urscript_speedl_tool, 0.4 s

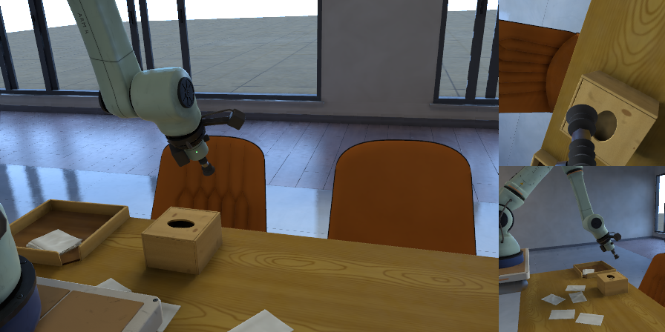R -91 312 809, 25 85 46, 30 39 -87, 40. Camera 506, -2 35 94, 100 5 0

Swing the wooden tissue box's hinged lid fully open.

speedl(in_tool([-0.158, 0.006, 0.113, 0.09, -0.12, 0.17]), a=5)
rq_move(0)
